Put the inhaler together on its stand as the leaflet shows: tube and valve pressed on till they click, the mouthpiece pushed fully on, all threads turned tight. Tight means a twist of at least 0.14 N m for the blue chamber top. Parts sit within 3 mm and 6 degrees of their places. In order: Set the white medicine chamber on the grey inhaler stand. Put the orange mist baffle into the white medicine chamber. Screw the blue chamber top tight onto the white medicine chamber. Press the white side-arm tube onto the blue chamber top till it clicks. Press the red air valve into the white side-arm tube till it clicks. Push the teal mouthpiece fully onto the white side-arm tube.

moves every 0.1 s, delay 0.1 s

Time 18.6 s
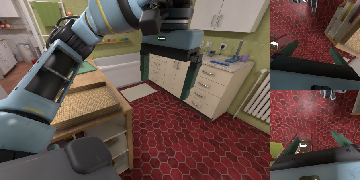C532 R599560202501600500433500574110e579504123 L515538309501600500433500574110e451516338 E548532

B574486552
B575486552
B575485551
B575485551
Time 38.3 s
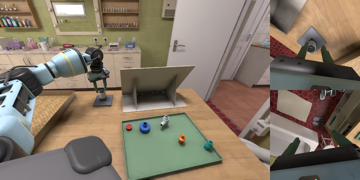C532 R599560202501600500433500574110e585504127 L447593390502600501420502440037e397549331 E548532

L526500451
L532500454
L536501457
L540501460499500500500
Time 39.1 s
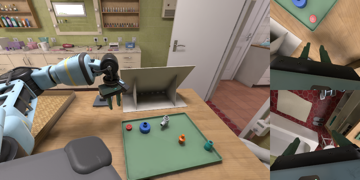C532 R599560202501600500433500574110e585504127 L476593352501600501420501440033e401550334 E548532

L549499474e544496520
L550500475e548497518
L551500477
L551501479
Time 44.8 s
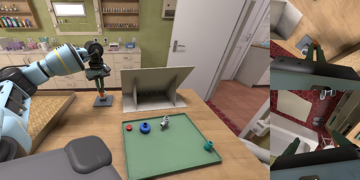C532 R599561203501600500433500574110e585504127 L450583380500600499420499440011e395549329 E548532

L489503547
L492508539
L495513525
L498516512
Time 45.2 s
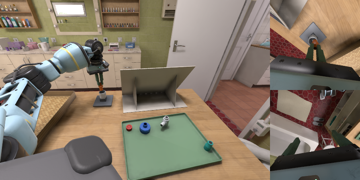C532 R599561203501600500433500574110e585504127 L444585398499600500420499440011e404549335 E548532

L501511504
hold
hold
hold
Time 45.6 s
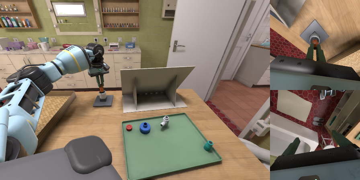C532 R599561203501600500433500574110e585504127 L444589400499600500420499440011e405550336 E548532

hold
L500501500
L500503501
L500504501
L501505500
L501505500
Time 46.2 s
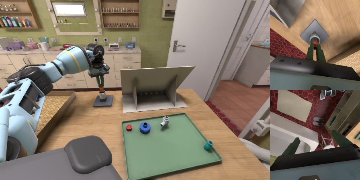C532 R599561203501600500433500574110e585504127 L444590401499600500420499440011e405550336 E548532

L501505500
L500505500
L500505500
L500505500
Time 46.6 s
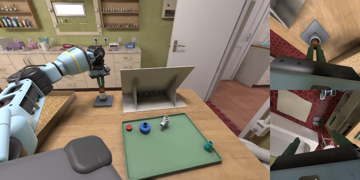C532 R599561203501600500433500574110e585504127 L445592401499600500420499440011e405550336 E548532

L500505500
L500504500
L500505500
L500505500
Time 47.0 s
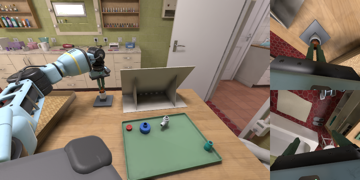C532 R599561203501600500433500574110e585504127 L445594401499600500420499440011e405551336 E548532

L500505500
L500505500
L500505500
L500505500
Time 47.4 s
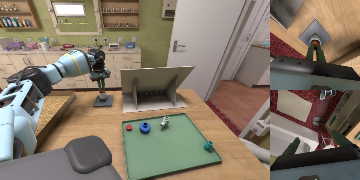C532 R599561203501600500433500574110e585504127 L445597401499600500420499440011e404551336 E548532

L500505500
L500505500
L500505500
L500504500
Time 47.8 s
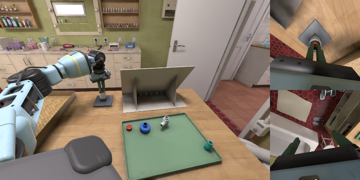C532 R599561203501600500433500574110e585504127 L445599401499600500420499440011e404552335 E548532

hold
hold
L500501500500500500516
hold
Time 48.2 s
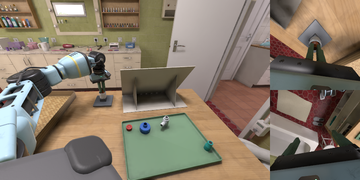C532 R599561203501600500433500574110e585504127 L445600401499600501420500440011e404552336 E548532

hold
hold
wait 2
L500486500
L501474496500498500540
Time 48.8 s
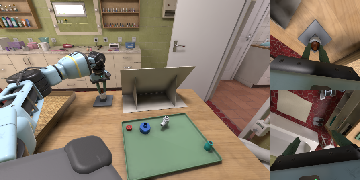C532 R599561203501600500433500574110e585504127 L445600401499600501420499440027e404552335 E548532

L504475480500489500540
L508484462500479500540
L513492452500472500500
L520499450500467500500
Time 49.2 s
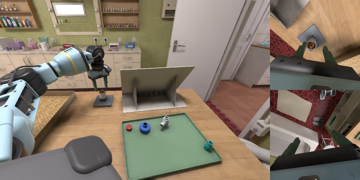C532 R599561203501600500433500574110e585504127 L447590392499600501430500428064e400550333 E548532

L528502452500464499500
L534503455500463499500
L539503459499462500500
L543503463499462499500
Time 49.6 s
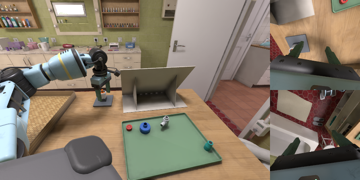C532 R599561203501600500433500574110e585504127 L460591369499600501482501402075e396549330 E548532

L546503466500462499500
L548503468500463500500e529503519
L549503471500463500500e534503519
L550502474500463499500e540502519
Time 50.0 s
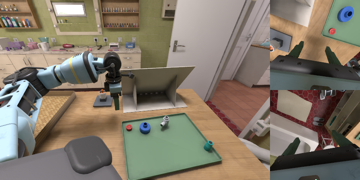C532 R599561203501600500433500574110e585504127 L477592357499600500531500405075e405551336 E548532

L550503476500463499500
L550503478500464499500
L548505481500467500500
L541509484500472500500
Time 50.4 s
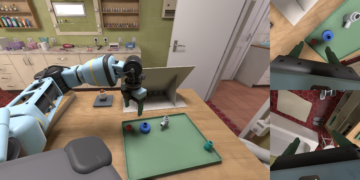C532 R599561203501600500433500574110e585504127 L499593346500600500576500435075e423552344 E548532

L526515490500482499500
L512518495500491499500
L503512498
hold
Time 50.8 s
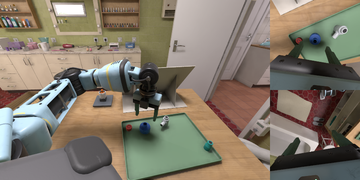C532 R599561203501600500433500574110e585504127 L511598341500600500592500460075e435555346 E548532

hold
hold
hold
L500510500
L500520500
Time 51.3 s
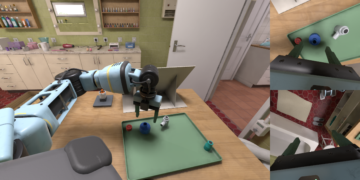C532 R599561203501600500433500574110e585504127 L512599341500600500592499460075e435556346 E548532

L499525500
L499525500501500500500
L499524500e499505499
L499522500
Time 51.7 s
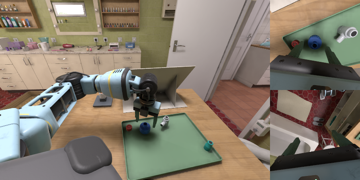C532 R599561203501600500433500574110e585504127 L511609341500600500592500460075e434559345 E548532

L500519500500500500500
L500516500
L500509500
hold
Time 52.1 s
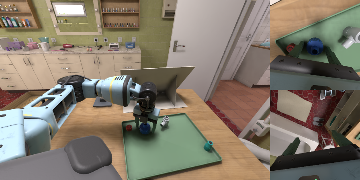C532 R599561203501600500433500574110e585504127 L512618341500600500592500460075e434562345 E548532

hold
L500500500500500500460
L500500500500500500460
L500500500500500500460
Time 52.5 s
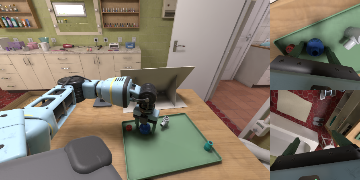C532 R599561203501600500433500574110e585504127 L511619341500600500592500460068e434562345 E548532

L500500500500500500460
L500500500500500500490
L500500500500500500490
L500500500500500500490
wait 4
L500488500
L500474500
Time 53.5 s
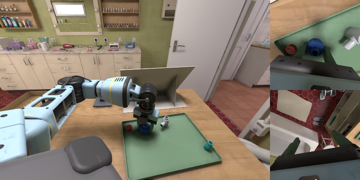C532 R599561203501600500433500574110e585504127 L511619341500600500592500460053e434562345 E548532

L500460501500499500500
L496455501500497500500
L482460505500487500500
L466472510500476501500
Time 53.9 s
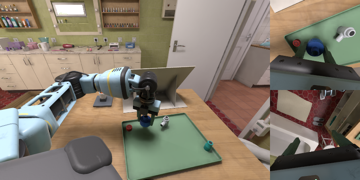C532 R599561203501600500433500574110e585504127 L511603341501600501593500462053e434557346 E548532

L455484514499469501500
L451492516499465500500
L451495518500463500500
L452496520500463501500
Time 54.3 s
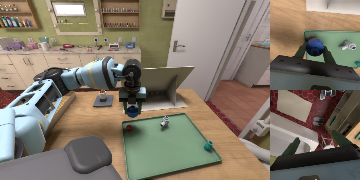C532 R599561203501600500433500574110e585504127 L493595347500600500600500505053e417553341 E548532

L453496521500463501500
L453495524501462500500
L455495527501461500500
L457495530500461501500
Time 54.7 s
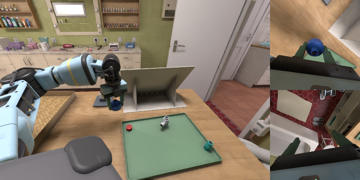C532 R599561203501600500433500574110e585504127 L472593356500600500581500559053e399550332 E548532

L460495533500461501500
L463495537500461500500
L468496541501462500500
L474496544501463501500
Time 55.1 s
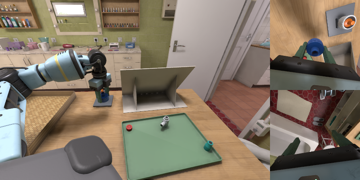C532 R599561203501600500433500574110e585504127 L453590373501600499527500596053e392548327 E548532

L482496548501466501500
L490497549501469501500
L495501543501475501500
L499506535501481501500e523502515
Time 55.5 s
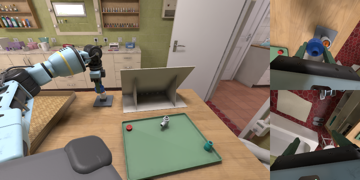C532 R599561203501600500433500574110e585504127 L446589391500600499482501598053e398550332 E548532

L500512522501489500500e515501510
L501514510501496500500e505501503
L501511503501499500500
hold
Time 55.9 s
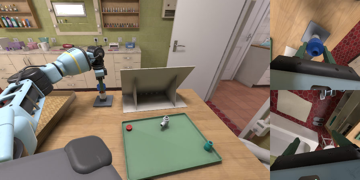C532 R599561203501600500433500574110e585504127 L445593401500600499463500593053e405551336 E548532

hold
hold
hold
L500501500
L500503500
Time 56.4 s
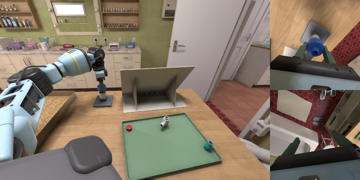C532 R599561203501600500433500574110e585504127 L445595401500600500463500593053e405551336 E548532

L500505499
L500506499
L500506499
L500506499
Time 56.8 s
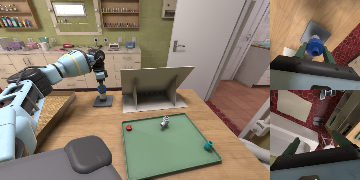C532 R599561203501600500433500574110e585504127 L445597401500600500463500593053e404551336 E548532

L500506500
L500505500
L500505500
L500505500
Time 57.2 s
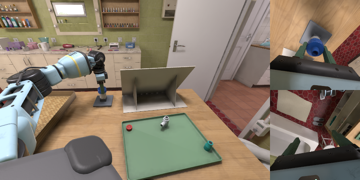C532 R599561203501600500433500574110e585504127 L445599401500600500463500593053e404552335 E548532

L500505500
L500505500
L500504500
L500500500
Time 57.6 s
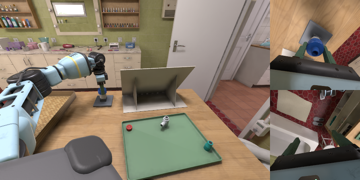C532 R599561203501600500433500574110e585504127 L445601401500600500463500593053e404552336 E548532

hold
hold
hold
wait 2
L500501500500504500500
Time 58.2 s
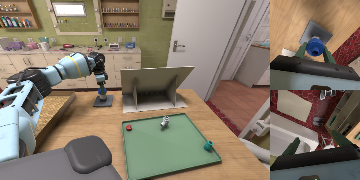C532 R599561203501600500433500574110e585504127 L445600401500600500463500593053e404552335 E548532

L500501500500522500500
L500501500499541500500
L500502501499550500500
L500502501500552500500
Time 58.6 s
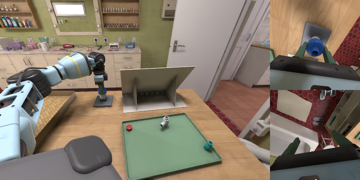C532 R599561203501600500433500574110e585504127 L445601401500600500494500600053e404552336 E548532

L500502501500553500500
L501502501500552500500
L501502501500552500500
L501502501500552500500
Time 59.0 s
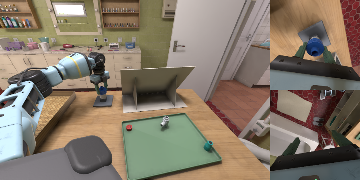C532 R599561203501600500433500574110e585504127 L445601401500600500566500575053e404552336 E548532

L501502501500552500500
L501502501500552499500
L501502501500552499500
L502502501500553499500
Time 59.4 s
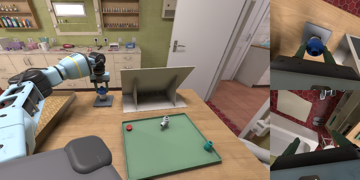C532 R599561203501600500433500574110e585504127 L445601401499600500600501506053e404553336 E548532

L502502501500553499500e499497501
L502502501499552499500
L502502501499552499500
L503502501500552499500
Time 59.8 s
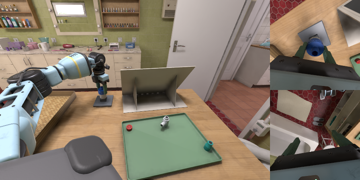C532 R599561203501600500433500574110e585504127 L445601401500600500568500427053e404552336 E548532

L503502500500552499500
L502502500499552499500
L502502500499553499500
L502502500499553499500
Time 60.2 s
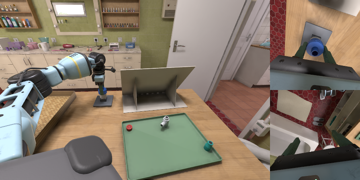C532 R599561203501600500433500574110e585504127 L445601401500600500506500400053e404552336 E548532

L502502500499552499500
L502502499499552499500
L502502499499553499500
L502502499499553500500
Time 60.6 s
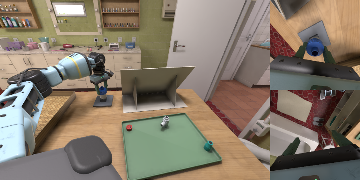C532 R599561203501600500433500574110e585504127 L445601401500600500433500425053e404553335 E548532

L502502499499552500500
L501502499498552500500e500497501
L501502499498552500500
L501502500499549499500
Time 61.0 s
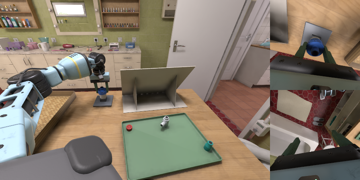C532 R599561203501600500433500574110e585504127 L445601401500600500400500495053e404552335 E548532

L501502500499531499500
hold
L501502500500502500500
hold
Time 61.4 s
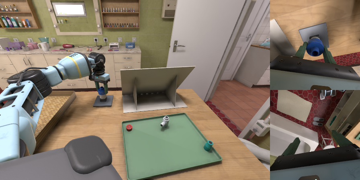C532 R599561203501600500433500574110e585504127 L445601401500600500408500540053e404552336 E548532

hold
L500500500500500500500
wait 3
L500500500500500500511
hold
